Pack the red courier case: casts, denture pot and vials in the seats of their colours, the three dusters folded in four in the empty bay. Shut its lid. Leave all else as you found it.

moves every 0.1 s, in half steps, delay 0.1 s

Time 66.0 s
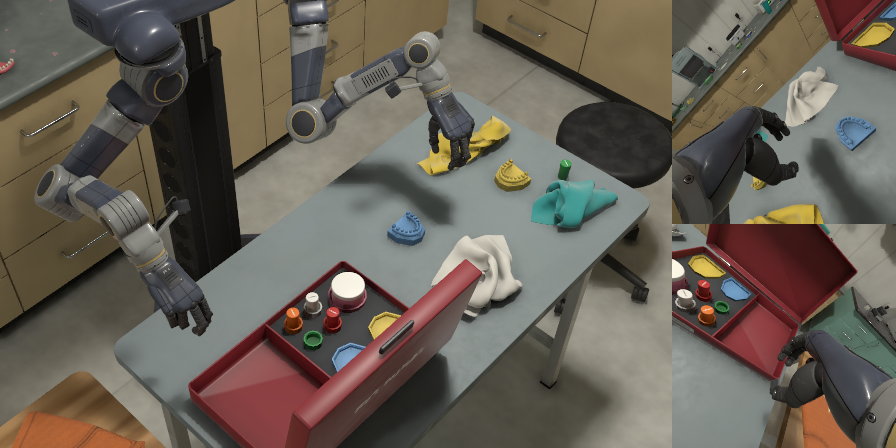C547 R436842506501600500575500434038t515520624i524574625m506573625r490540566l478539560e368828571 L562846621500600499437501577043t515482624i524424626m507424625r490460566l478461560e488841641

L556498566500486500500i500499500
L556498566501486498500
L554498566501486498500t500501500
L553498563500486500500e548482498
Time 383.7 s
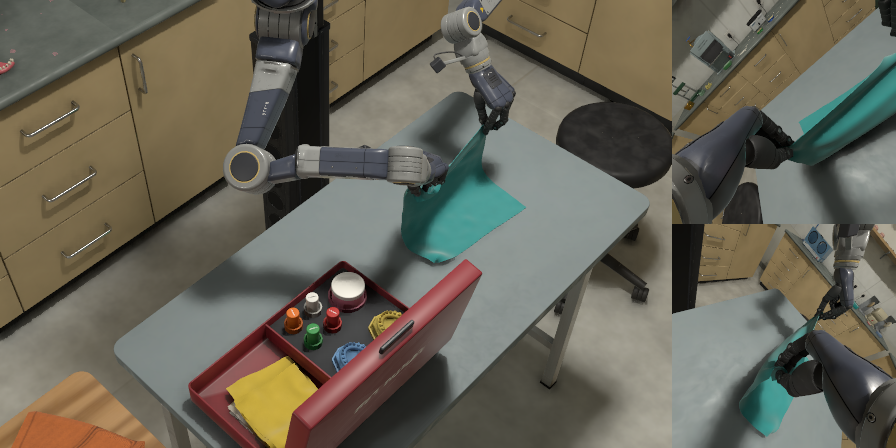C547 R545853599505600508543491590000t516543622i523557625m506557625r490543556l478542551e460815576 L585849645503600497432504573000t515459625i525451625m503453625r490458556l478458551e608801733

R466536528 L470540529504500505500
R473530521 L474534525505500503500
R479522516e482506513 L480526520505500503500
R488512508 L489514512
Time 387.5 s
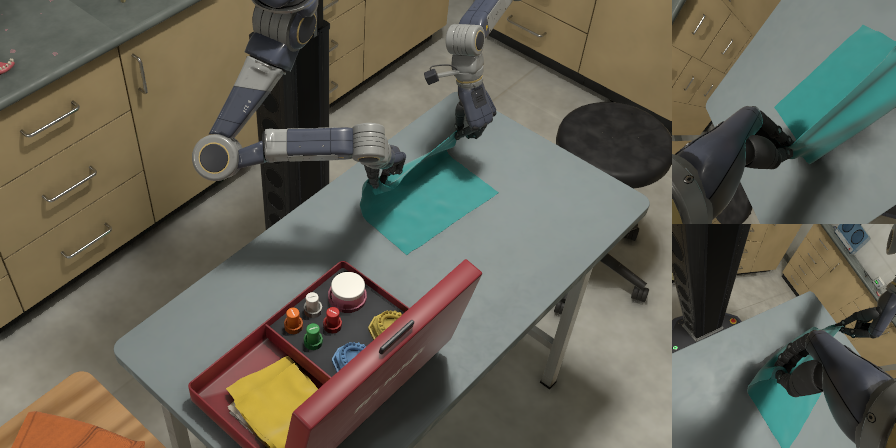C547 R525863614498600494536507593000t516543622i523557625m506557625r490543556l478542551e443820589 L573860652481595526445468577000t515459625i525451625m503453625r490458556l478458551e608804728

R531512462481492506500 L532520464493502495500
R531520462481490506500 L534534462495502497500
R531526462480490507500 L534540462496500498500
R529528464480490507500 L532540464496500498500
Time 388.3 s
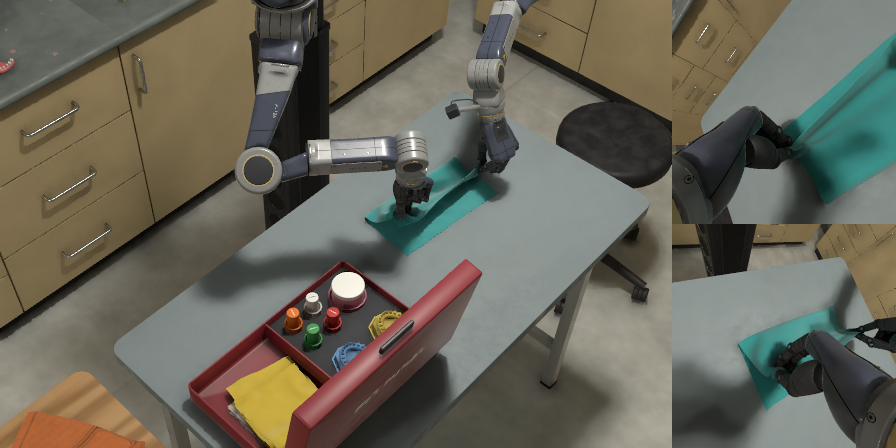C547 R538872598492595469522532592000t516543622i523557625m506556625r490543556l478542551e464817577 L586873636484596522445473579000t515459625i525451625m503453625r490458556l478458551e608806720

R514512477484494503500 L517516483
R510510484486494502500 L514510488
R505504490 L508504493
R499500496496500501500
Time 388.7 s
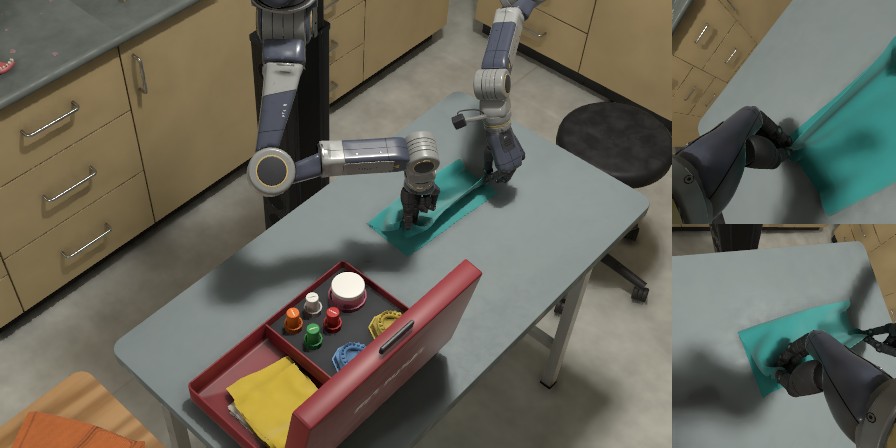C547 R541874594493591460517541589000t516543622i523557625m506556625r490543556l478542551e470815574 L590876632485596522445473579000t515459625i525451625m503453625r490458556l478458551e608807717

hold
hold
R499500493 L503502500
R501504489498500501500 L506504498
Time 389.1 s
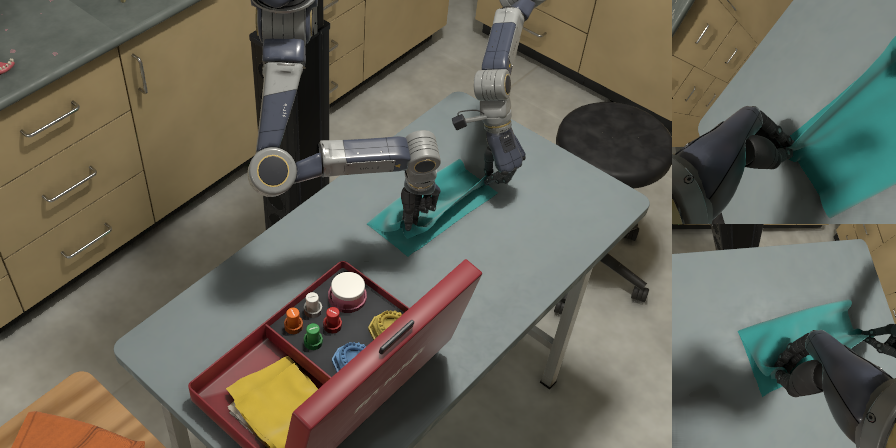C547 R542875594493591459517542589000t516543622i523557625m506556625r490543556l478542551e470815574 L590876632485596521445474579000t515459625i525451625m503453625r490458556l478458551e608807717

R501506489498498501500 L507506496
R499508490500498500500 L507506496
R498510491504498499500 L504506499
R496510493510500499500 L501508502
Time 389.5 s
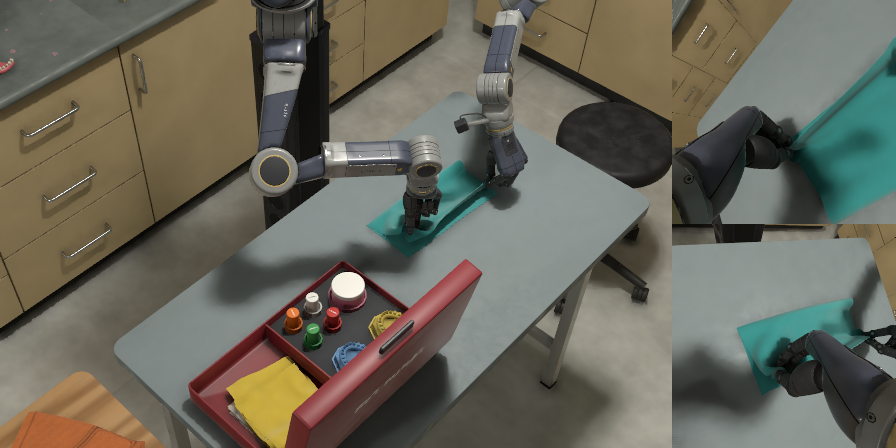C547 R543876592493591459516541590000t516543622i523557625m506556625r490543556l478542551e471815574 L591877631485596521445474579000t515459625i525451625m503453625r490458556l478458551e608807716

R495512494513500499500 L503510503
R496512495514500498500 L503510503500498500500
R496510495513500497500 L503508503
R496508495513500499500 L501506504
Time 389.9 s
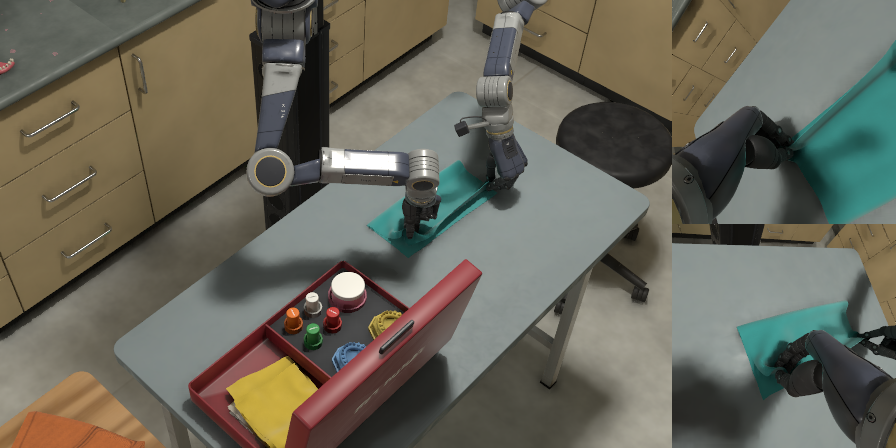C547 R543879592495595469516531594000t516543622i523557625m506556625r490543556l478542551e469816575 L591879631484596521444474579000t515459625i525451625m503453625r490458556l478458551e607808715

R496506495516500500500t501508497i499494498m500494497r500499502l500499501 L501502504500498497500t502483493i497508497m502506496r500500502l501501501
R496502495517500498500t500497500i500500499m501500499r500498506l500499503 Lt501493497i498501499m502501498r500501503l501503503
R495500494517500498500t499485502i500509500m501509500r500497507l501497506 L500500503500500500500t500507499i499490500m502488500r500502508l501502507
R496500495517500498500t499489502i500505500m500505500r500499507l501498507 Lt500501500i499495500m502494500r500501505
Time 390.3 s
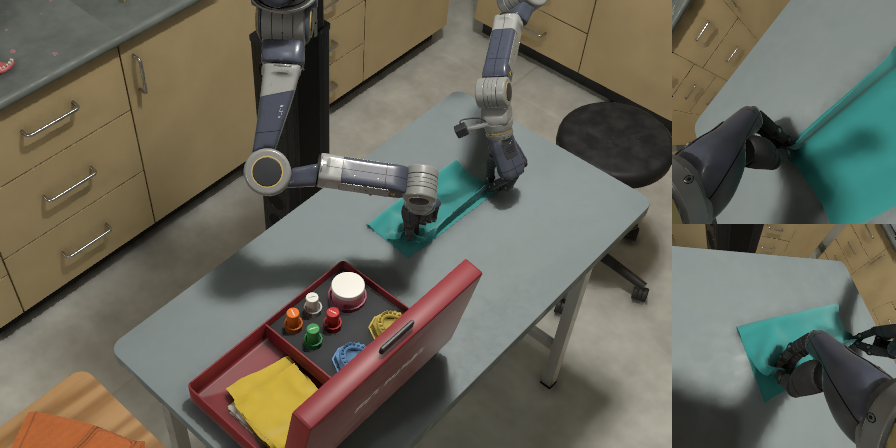C547 R542880592497598480515520597001t516541622i524557624m506558625r490541560l478541553e468818577 L591880631485597521443474578000t515459624i524449626m505451625r490458559l479460554e607809715

R497500500519500497500t499483502i500512501m500512501 Lt499510500i499492497m502486500l500500504
R499498498516500497500t500488501i500510501m500510501r500500502l500500502 L499498498t500510500i500490499m501490500r500500502
R499496498511500498500m500508500r500500502l500500501 L503498495t500508500l500500501
R500492500r500500501 L508496488i500495501m500498500r500500502l500500501
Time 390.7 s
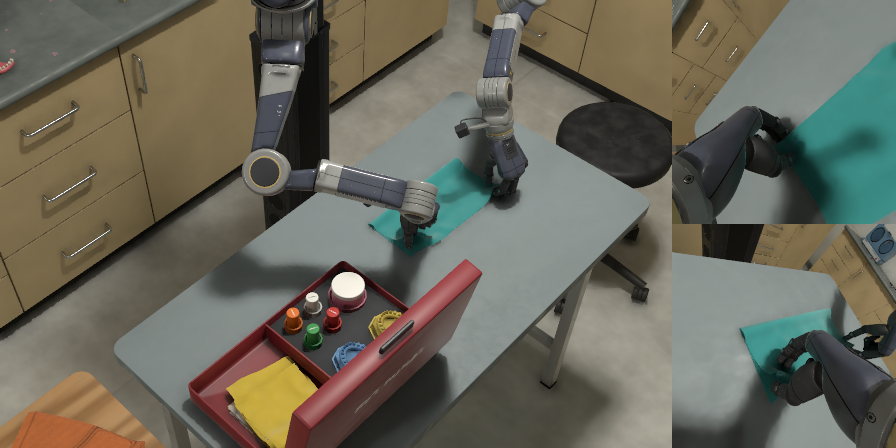C547 R542881591499600493516508598033t515523625i524571625m506571626r490540565l479539559e468819578 L592880631485597521443474578017t515469624i523438624m507436625r490459564l479461559e607809715

R500492500502500499500 L511496485i500499501r500500502
R500492500502500499500 L512496487
hold
L499498498
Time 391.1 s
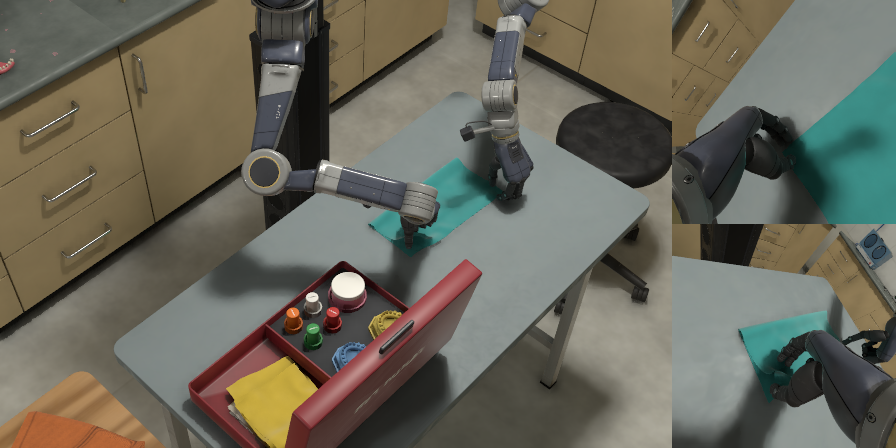C547 R542879591499600495516505599036t515521625i524572626m506572625r490540566l479539560e468819578 L594879628485597521443474578020t515471624i524435625m507436625r490459566l479461560e607808713

L497498500
hold
L498498501
R503498503504498499500 L500490503499500498500e506492500
R505498503507496499500 L500482503497500497500e508488503
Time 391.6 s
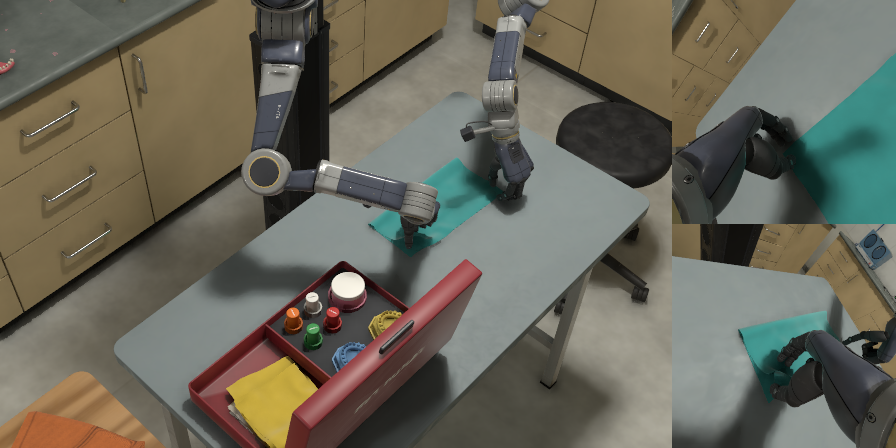C547 R542879591499600495516505599036t515521625i524572626m506572625r490540566l479539560e468819578 L594879627485597521443474578020t515471624i524436625m507436625r490459566l479461560e608808713

R507498502508496501500 L501474502496500498500
R507498505509496498500 L501468502496500498500
R504504505e509496495 L501466502497500497500
R500510503 L500466503496500495500
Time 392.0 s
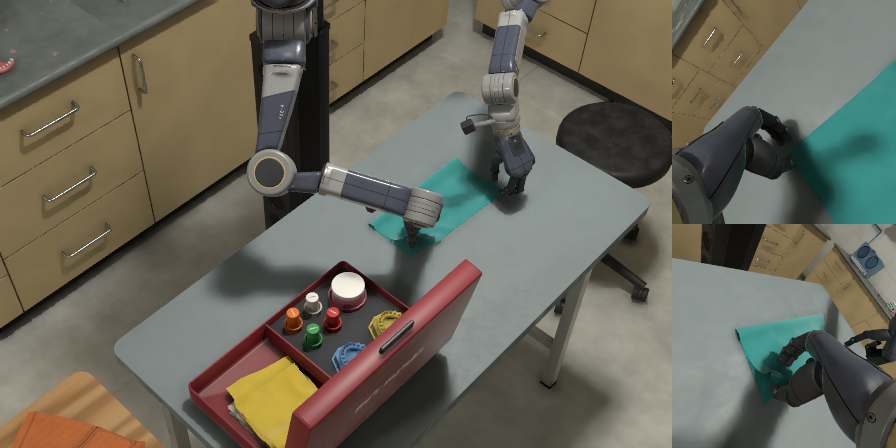C547 R544879592500600501513499599036t515521625i524572626m506572625r490540566l479539560e470819577 L595874627486597519443477579020t515471624i524436625m507436625r490459566l479461560e609806714

R497512500501500502500 L501468507495504497500
R498512501 L506470513495508497500
R500508503 L509470519493508495500
Rt500498500i500502500m500502500 L510468523493508495500
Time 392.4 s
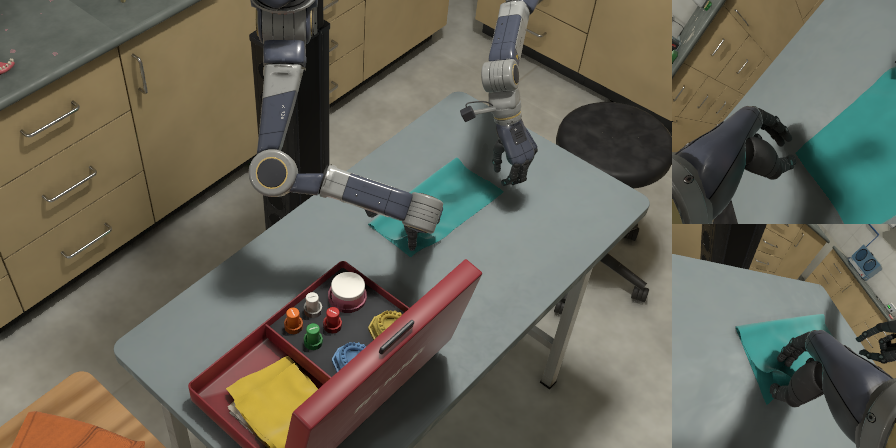C547 R544881592500600503513498599037t515521625i524572626m506572625r490540566l479539560e471819577 L596867628490598515445482581020t515471624i524436625m507436625r490459566l479461560e610803718

R497504500 L514468525493508498500e506476540
R497502497t499497500i500503500m500503500 L515468526493508498500e503474543
R498502494t499496500 L518468529493506495500e500476545
R498502494t499494500i500503500m500503500 L516470531493506495500
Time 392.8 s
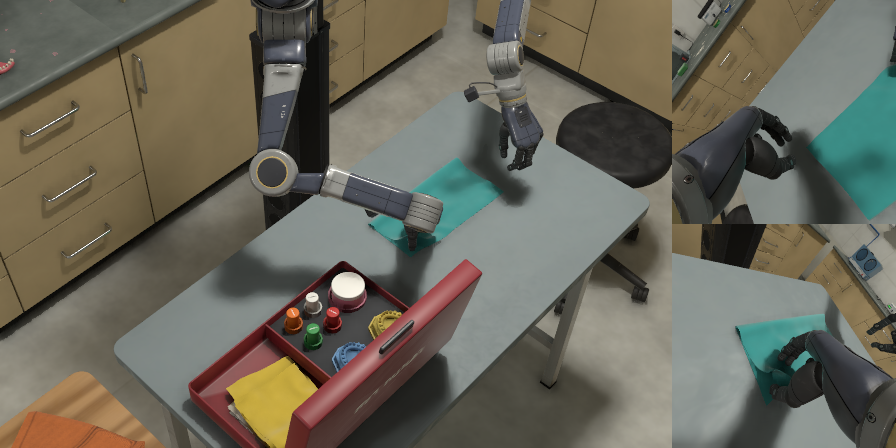C547 R544881592500600502512498599040t515520624i524574626m506575625r490540566l479539560e471818577 L599860633493599510449488585020t515471624i524436625m507436625r490459566l479461560e611799727

R496502495t499493500i500503500m500503500 L515472529495508497500
R496502495t500492500i500503500m500503500 L514472528495508497500
R498502494t500492500i500503500m500503500 L514474525493508495500
R498502494t500492500i500504500m500503500 L513478523493508495500
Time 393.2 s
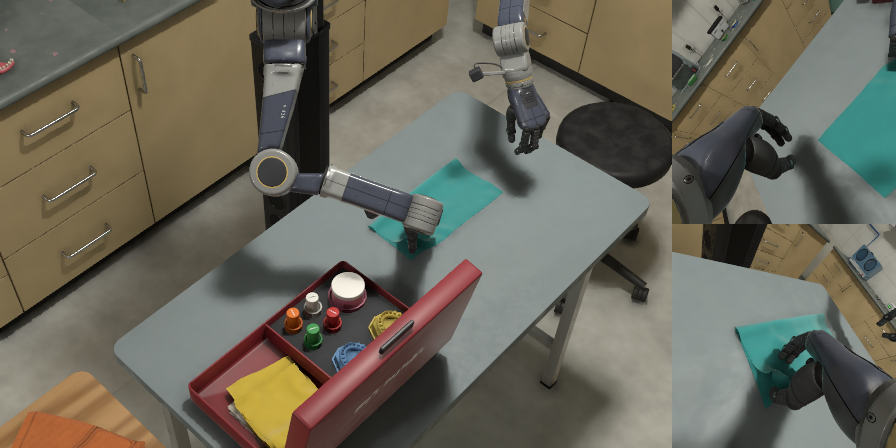C547 R544882591500600502512498599048t514515624i524578626m506578625r490540566l479539560e471818577 L603854640497600506454493588020t515471624i524436625m507436625r490459566l479461560e610794737

R498502494t501492500m500503500 L509484519495508497500
R498502494 L505488514495508497500
L502492509496504498500
Rt501498500m500501500
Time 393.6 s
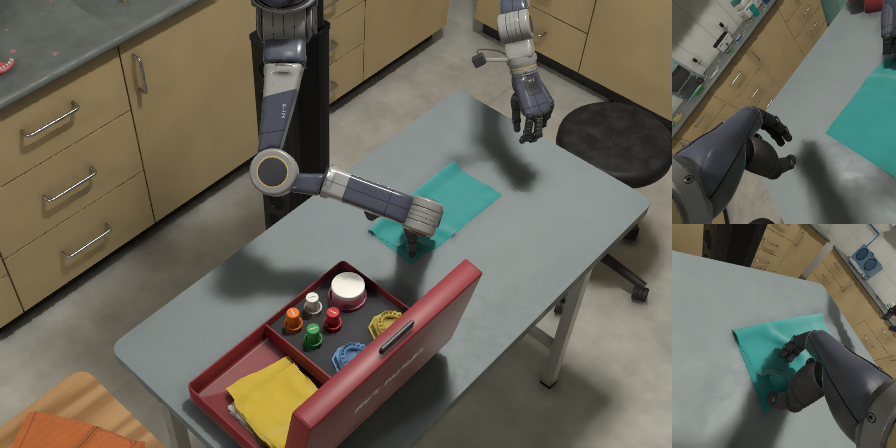C547 R544882590500600502512498599058t515508624i524581626m506581625r490540566l479539560e471818576 L605850644500600501459499591020t515471624i524436625m507436625r490459566l479461560e607791745

hold
Rt501500500
hold
Rt500501500
Rt500501500
R497502500500500500500t500502500 L499498498
hold
Rt500503501
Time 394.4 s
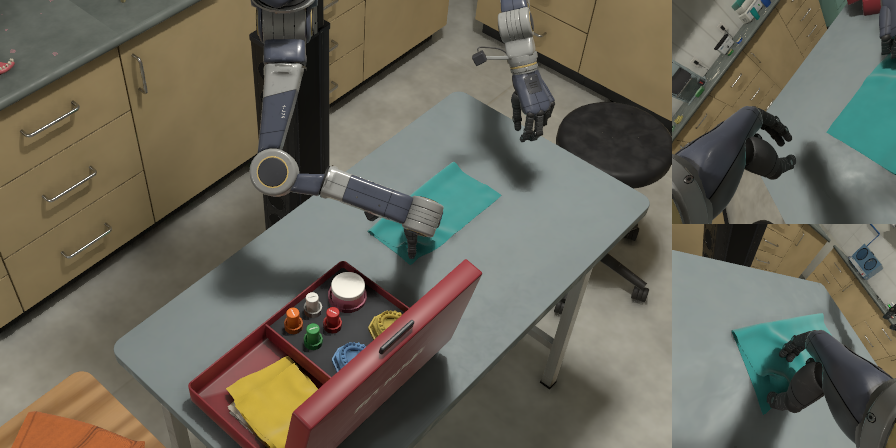C547 R544882590500600502512498599059t515509624i524582626m506582625r490540566l479539560e471818576 L605850644500600500459500591020t515471624i524436625m507436625r490459566l479461560e607790746

hold
Rt500503500
Rt500504500
Rt500502500i500499500m500499500
Rt501506500i500496500m500496500r500500499l500501499
R497496503t501507500r500500497l501500497
R497484503500502500500t500506500l501500497
R500474503497506500500t500497500i500503500m500503500r500500501l500500501
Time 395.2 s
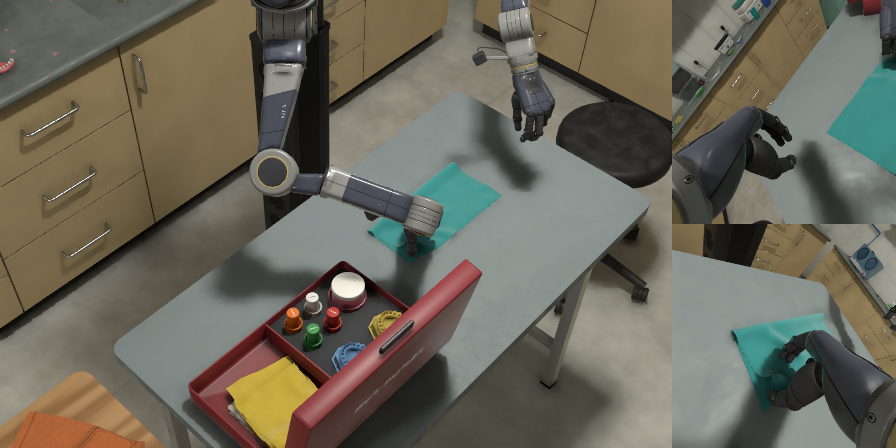C547 R544881590500600502512498599050t515514624i524579626m506579625r490540565l479539558e471818576 L606850644500600500459500591020t515471624i524436625m507436625r490459566l479461560e607790745

R500468503497506500500i500504500l500500502
R502470509500508500500i500504500m500504500
R506480516500518500500l500500501
R511488525500524500500t500499500
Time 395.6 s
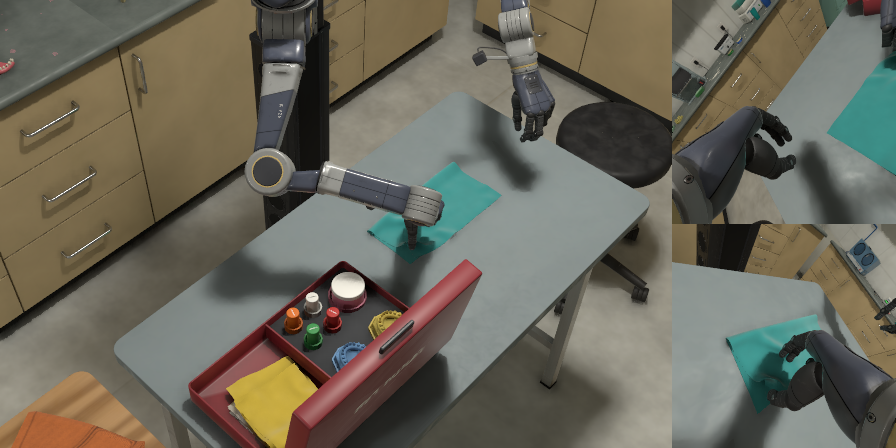C547 R544875590500600500517500599056t515512624i524582626m506582625r490540566l479539559e469817576 L605850644500600500459500591020t515471624i524436625m507436625r490459566l479461560e607790746

R514490531500524500500i500501500
R516490536500524500500t500499500m500501500e489510512
R517490538500526500500
R517492538500526500500t500499500i500501500m500501500
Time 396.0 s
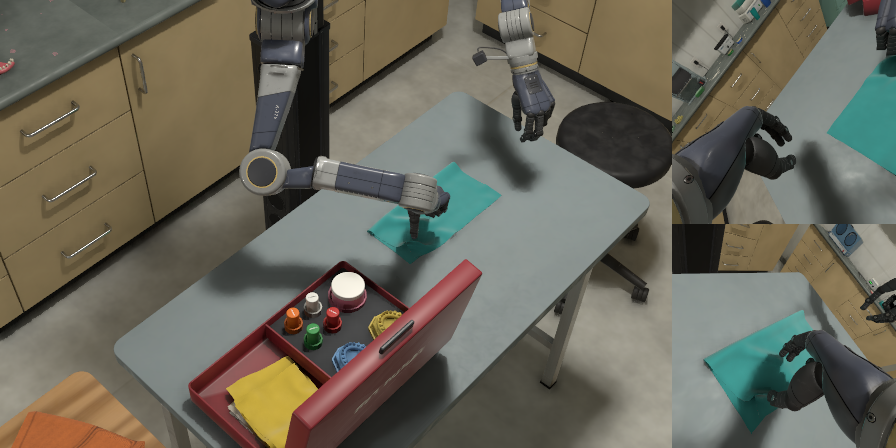C547 R548873597500600500535500594058t515511624i524583626m506583625r490540566l478539559e466820579 L605850644500600500459500591020t515471624i524436625m507436625r490459566l479461560e607790745

R516494536499524498500t500499500
R515498532499522498500
R514504531502522499500
R512510529502520499500
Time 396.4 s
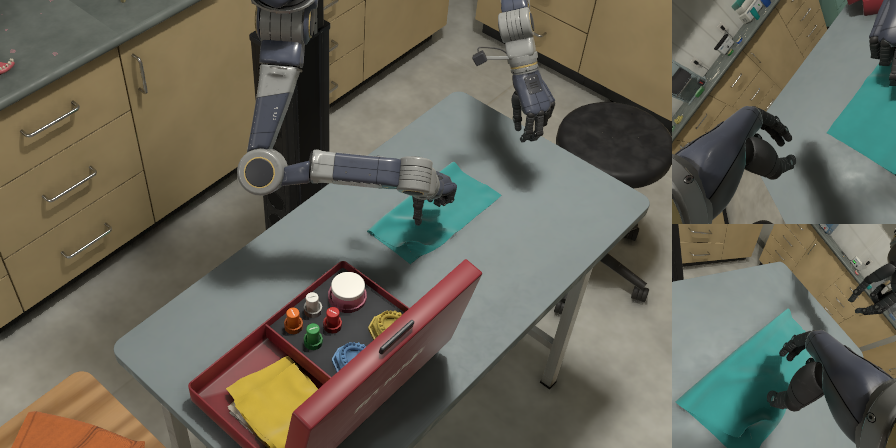C547 R552872604500600500552500585059t515510624i524584626m506584625r490540566l478539559e465824583 L605850644500600500459500591020t515471624i524436625m507436625r490459566l479461560e607790745

R511514525500518500500
R511516522500518500500
R509516519502518499500
R505518512500514497500
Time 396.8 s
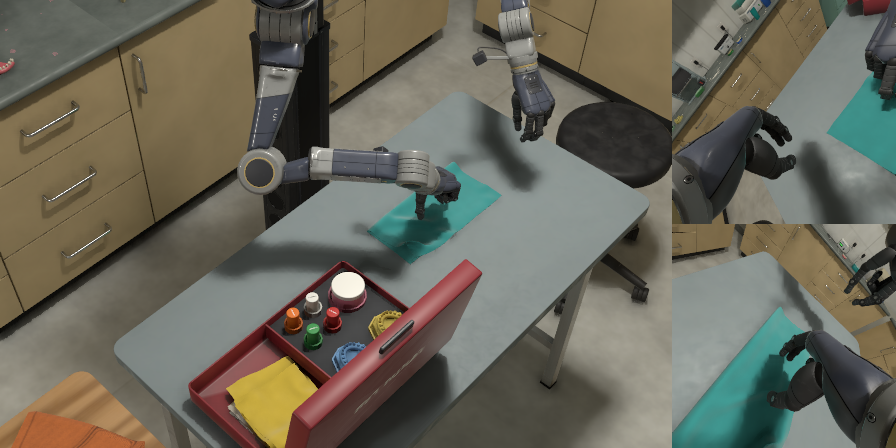C547 R555875610500600500564500577059t515510625i524584626m506584625r490540566l478539559e464827588 L606850644500600500459500591020t515471624i524436625m507436625r490459566l479461560e607790745

R500524506499506498500
R498524501500502500500
R497522500e502500499
R497516500
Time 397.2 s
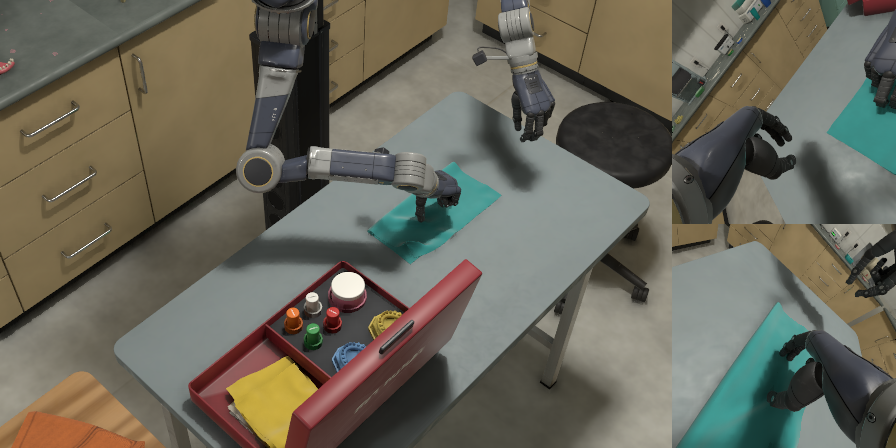C547 R556880611501600501569499572059t515510624i524584626m506584625r490540566l478539559e463830592 L605850644500600500459500591020t515471624i524436625m507436625r490459566l479461560e607790745

hold
hold
Rt500504500i500497500m500496500
Rt500505500i500498500m500498500 L497500500
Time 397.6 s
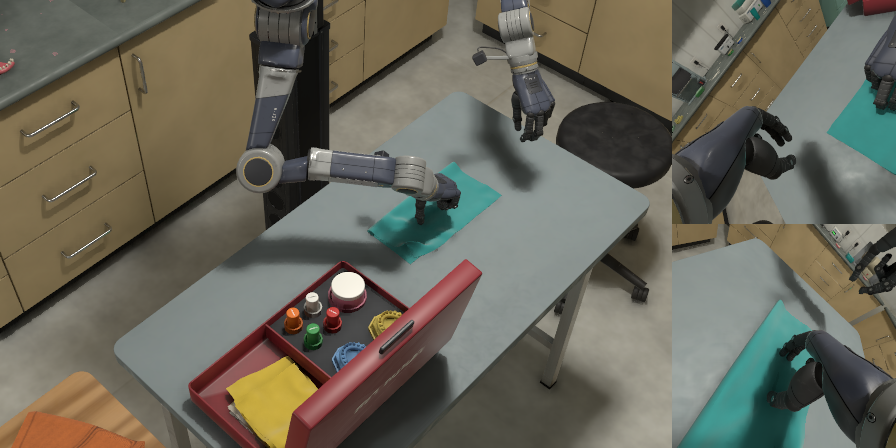C547 R556882611500600501569499572060t515510624i524584626m506584625r490540566l478539559e463830592 L605850644500600500459500591020t515471624i524436625m507436625r490459566l479461560e607790745

Rt500514499i500494499m500494499r500500498l501500498
R498502501500500500500t501522497i499490499m500490498r500500497
Rt501523496i499489499m500489498r500500497l501500497
R498502501t501518496i499489499m500490498r500500497
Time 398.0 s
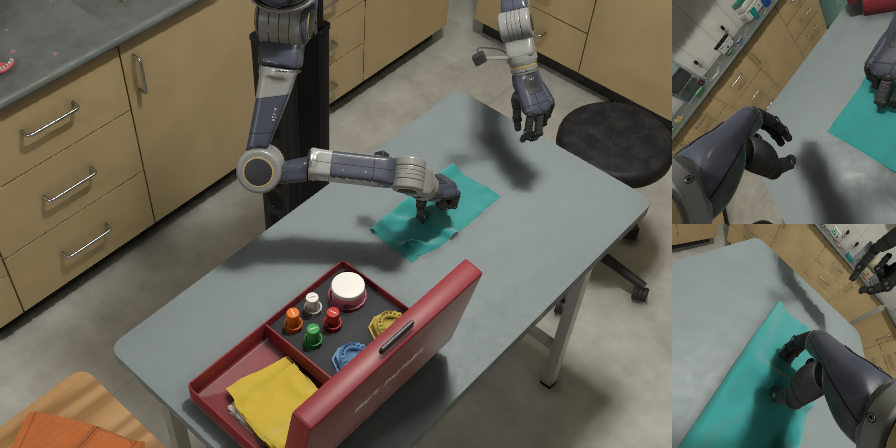C547 R556882611500600500569500572041t515521624i523577625m506577624r490540564l479539558e463829592 L605850644500600500459500591020t515471624i524436625m507436625r490459566l479461560e607791745

Rt501512497i500490499m500491499r500500497l501500497
Rt500508498i500491498m500492499r500500497
Rt500506499i500493499m500493500r500500497l500500498
Rt500505499i500494499m500495500r500501497l500500498
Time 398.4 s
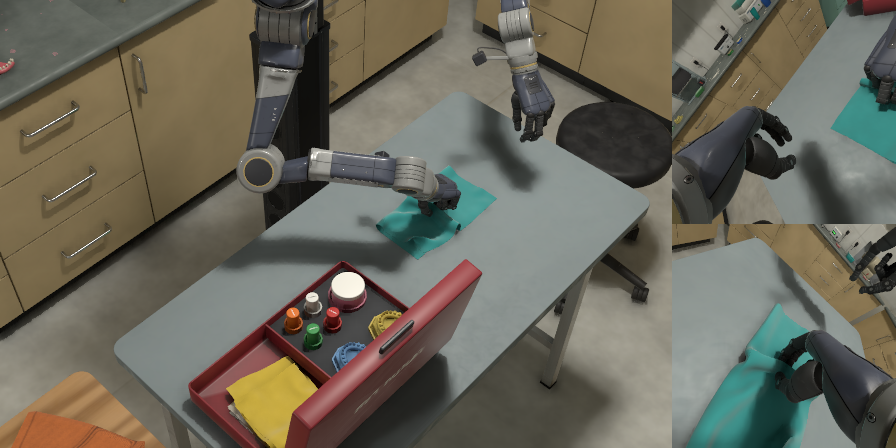C547 R556882611500600501569499572010t517540620i523565624m506565622r490540560l479539555e463830592 L605850644500600500459500591020t515471624i524436625m507436625r490459566l479461560e607791745

R498498501t500505499i500495500m499495500l500501498
Rt500507498i499494499m499495499
R498498501i499494499m500495499r499501499l500501499
Rt501509498i499494499m500495499l500501499
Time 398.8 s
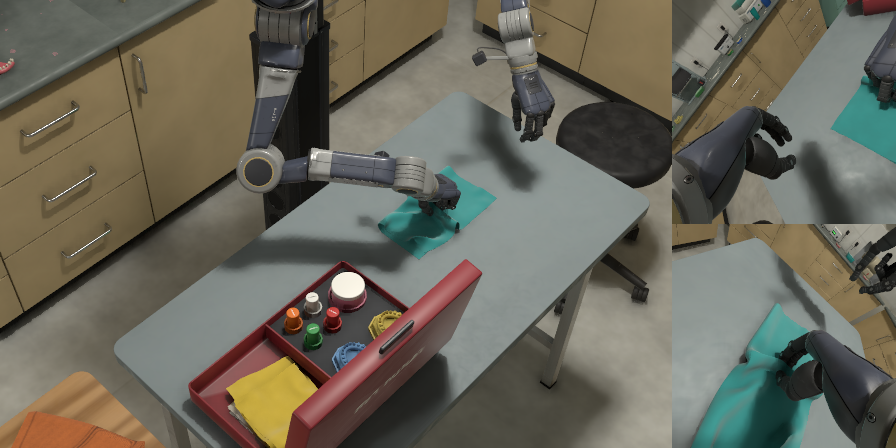C547 R556882611500600501569499572002t516542620i523560624m506559623r490541557l479540552e463830592 L605850644500600500459500591020t515471624i524436625m507436625r490459566l479461560e607791745

Ri500494499m500495499r500501499
Rt501510496i500493498m500494498r500501499l500501499
Rt501511496i499492498m500493498
Rr500501499
hold
R497500500t501513495i499492497m499492497
R497498500
R497492500i499491497
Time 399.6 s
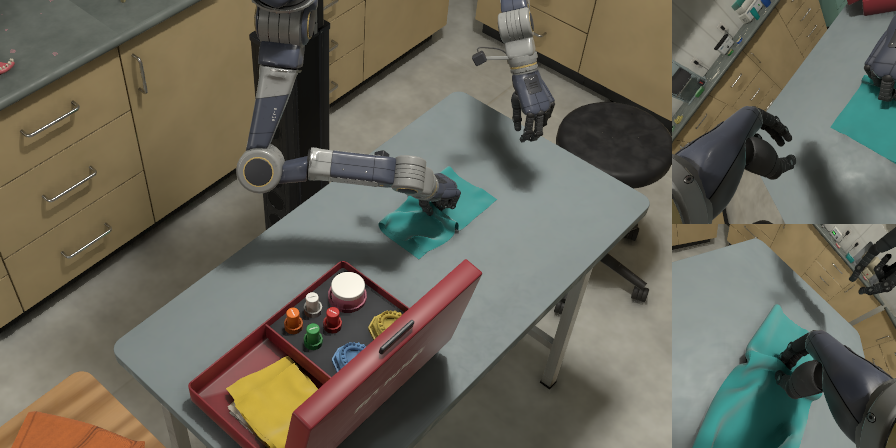C547 R556881611500600501569499572001t517542622i523559625m506557624r490543556l478542551e463830592 L605850644500600500459500591020t515471624i524436625m507436625r490459566l479461560e607791745

R500484500
R500476500
R498470501t501513495
R497462500
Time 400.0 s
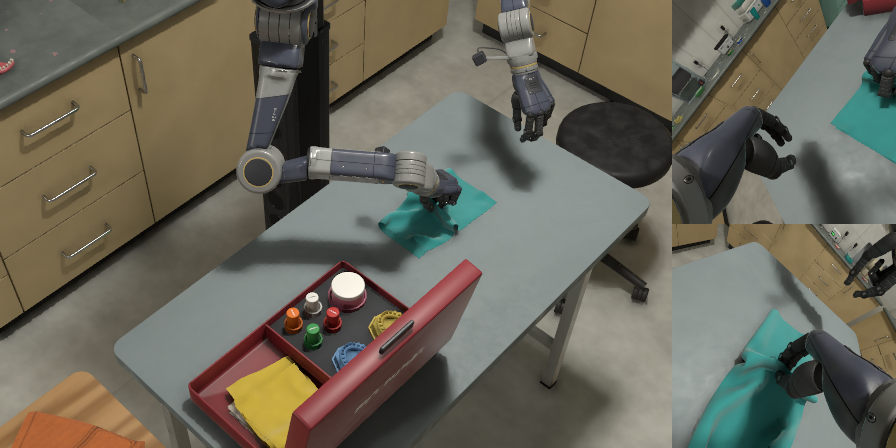C547 R556877611500600500569499572000t517542622i523558625m506557624r490543556l478542551e463829591 L605850644500600500459500591020t515471624i524436625m507436625r490459566l479461560e607791745

R497458500
R497452500t501514495
R499448498
R497448497m500492496
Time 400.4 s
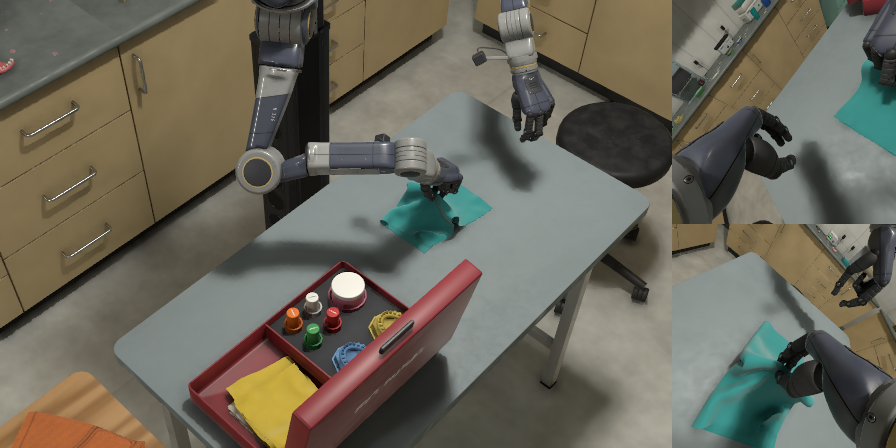C547 R556868611500600500569499572000t517543622i523558625m506558624r490543556l478542551e463827588 L605850644500600500459500591020t515471624i524436625m507436625r490459566l479461560e607791745

R497450497i498490497m500491496
R496448495
R493448492498502501500t501514494
R489448491498504501500m500491496
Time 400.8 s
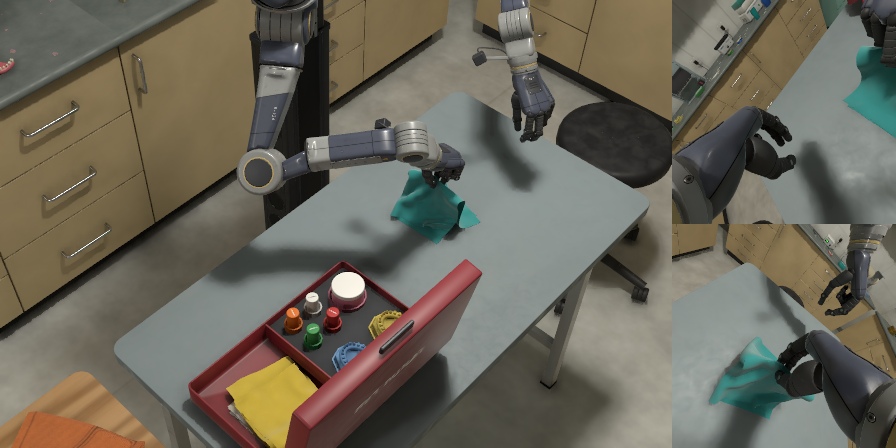C547 R555856610500600500569500572000t517542622i523558625m506557625r490543556l478542551e465824584 L605850644500600500459500591020t515471624i524436625m507436625r490459566l479461560e607791745

R488446489500504500500t501515494e500478476
R489446488
R488446486500502500500i499489496
R488452489500504500500m499490496
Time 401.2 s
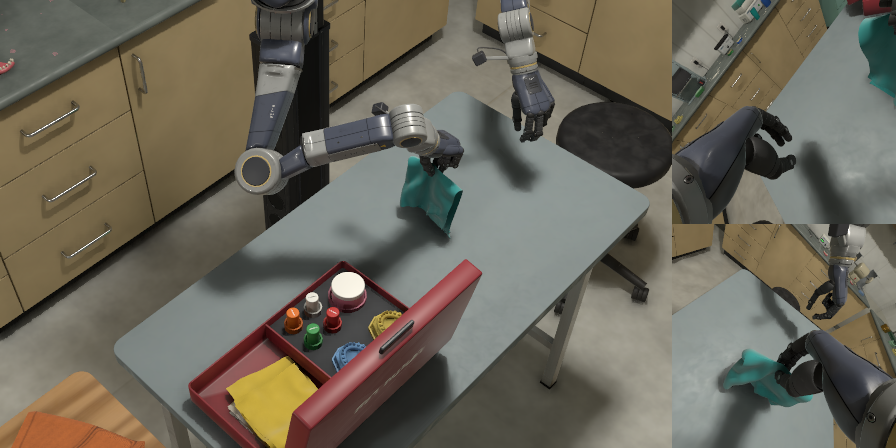C547 R553845607500600500571500570000t517542623i523558625m507557625r490543556l478542551e465820579 L605850644500600500459500591020t515471624i524436625m507436625r490459566l479461560e607791745

R489458491500504500500
R491466492
R492472494500502500500t500516493m499490495
hold
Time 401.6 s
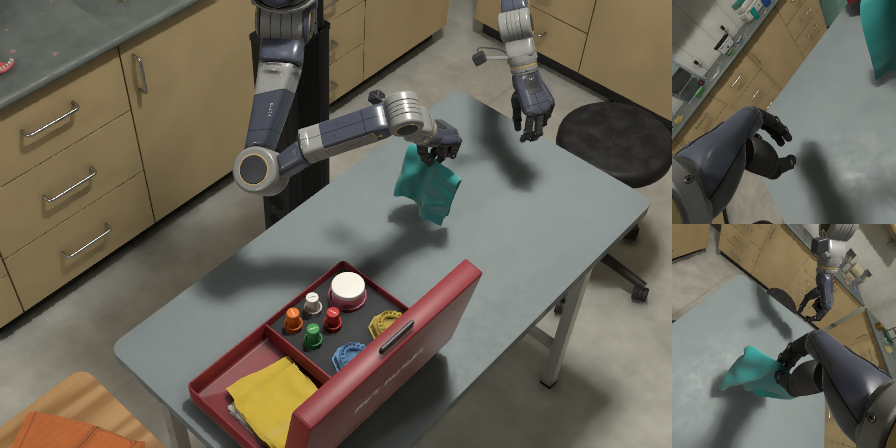C547 R551836605500600500573500569000t517542623i524558625m507557625r490543556l478542551e465817576 L605850644500600500459500591020t515471624i524436625m507436625r490459566l479461560e607791745

R497496500
hold
R498498501
hold
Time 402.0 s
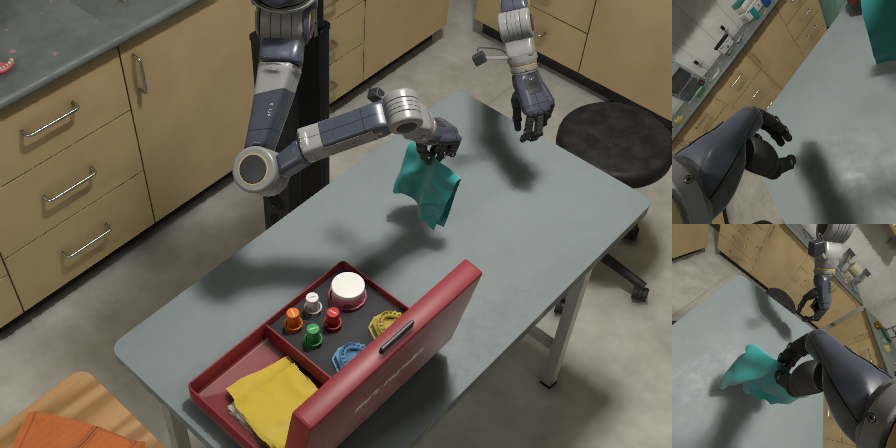C547 R551835605500600500573500568000t517542623i524558625m507557625r490543556l478542551e465816576 L605850644500600500459500591020t515471624i524436625m507436625r490459566l479461560e607791745

hold
hold
hold
hold
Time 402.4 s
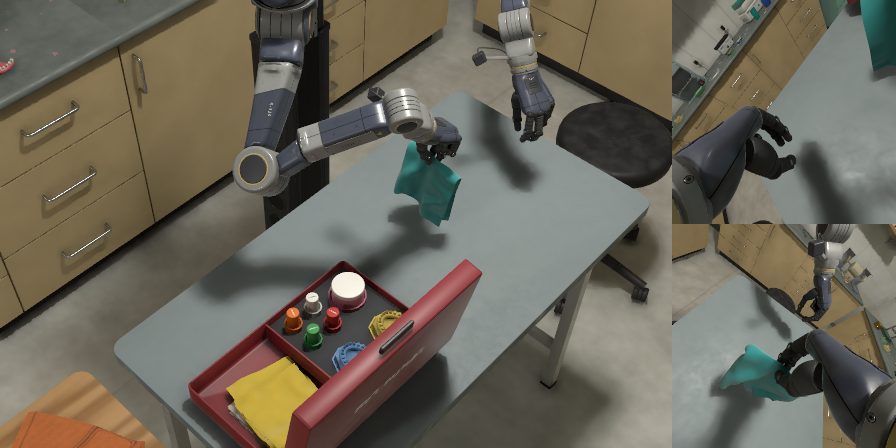C547 R551835605500600500573500568000t517542623i524558625m507557625r490543556l478542551e465816576 L605850644500600500459500591020t515471624i524436625m507436625r490459566l479461560e607791745

hold
hold
hold
hold
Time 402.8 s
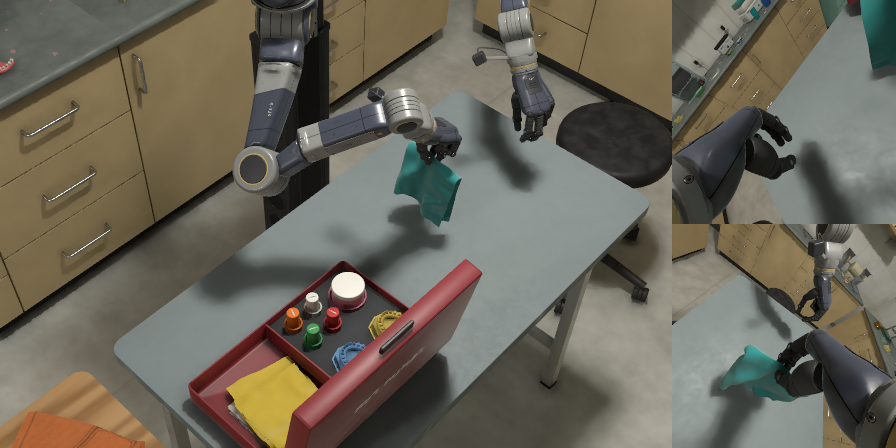C547 R551835605500600500573500568000t517542623i524558625m507557625r490543556l478542551e465816576 L605850644500600500459500591020t515471624i524436625m507436625r490459566l479461560e607791745

hold
hold
hold
hold
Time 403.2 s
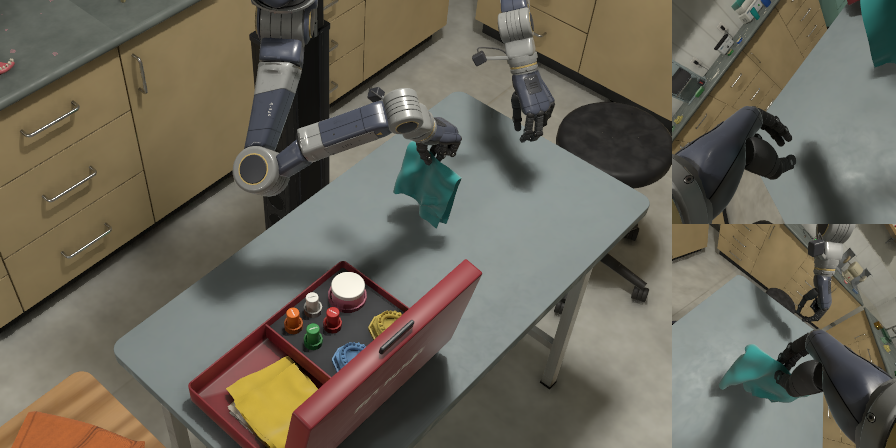C547 R551835605500600500573500568000t517542623i524558625m507557625r490543556l478542551e465816576 L605850644500600500459500591020t515471624i524436625m507436625r490459566l479461560e607791745

hold
hold
B499498500
B496490500
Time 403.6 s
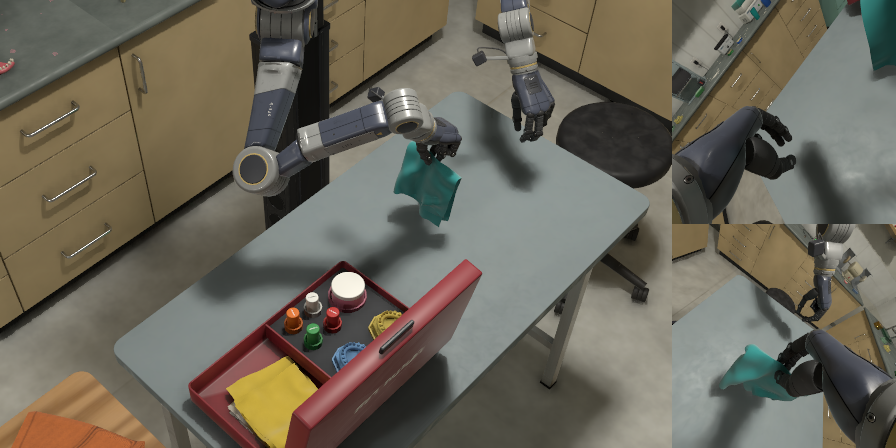C547 R551835605500600500573500568000t517542623i524558625m507557625r490543556l478542551e465816576 L605850644500600500459500591020t515471624i524436625m507436625r490459566l479461560e607791745

B491478500
B486465500
B482455500
B479448500
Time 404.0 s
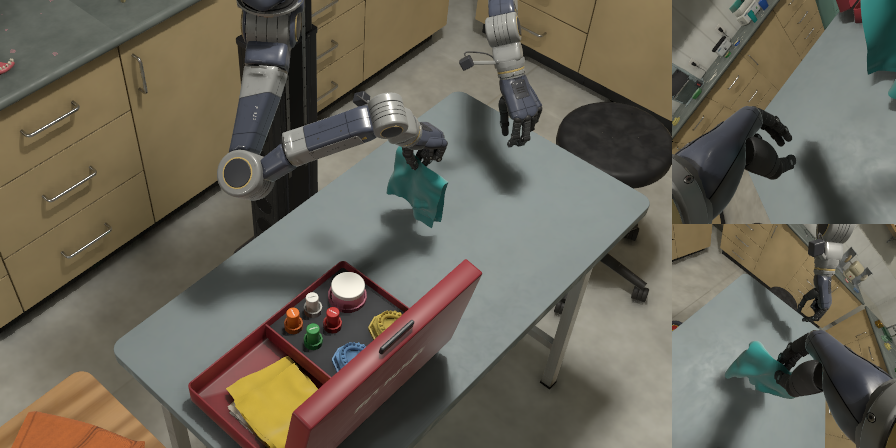C547 R541835600500600499573501568000t517542623i524558625m507557625r490543556l478542551e456816571 L595850639499600500459500591020t515471624i524436625m507436625r490459566l479461560e598791741

B477445500
B477445500
B480449500
B483457500
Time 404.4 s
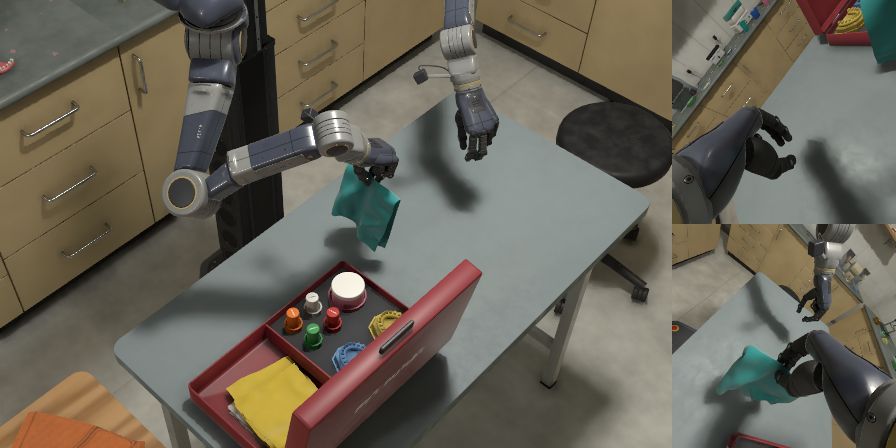C547 R516835587500600500573500568000t517542623i524558625m507557625r490543556l478542551e434816560 L571850626500600500459500591020t515471624i524436625m507436625r490459566l479461560e575791730

B486467500
B491478500
hold
hold
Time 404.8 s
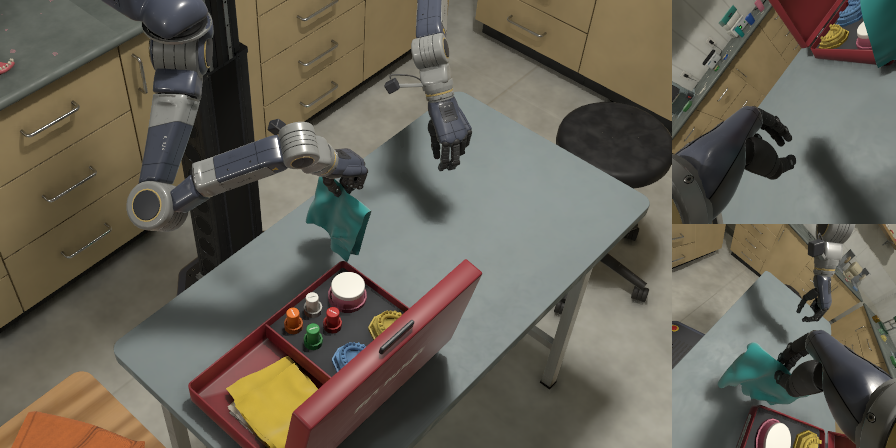C547 R504835581501600500573500568000t517542623i524558625m507557625r490543556l478542551e419816552 L558849620500600501459500591020t515471624i524436625m507436625r490459566l479461560e561791722

hold
hold
hold
hold
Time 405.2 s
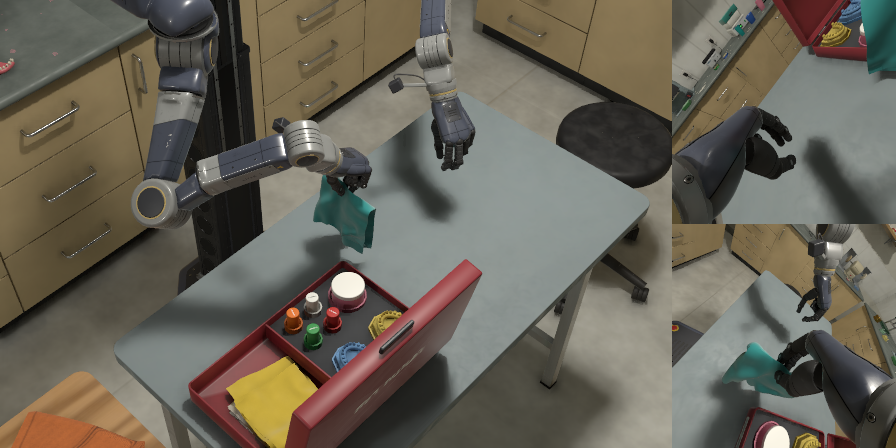C547 R506835582500600500573500568000t517542623i524558625m507557625r490543556l478542551e419816552 L560850621500600500459500591020t515471624i524436625m507436625r490459566l479461560e561791722

hold
hold
hold
hold
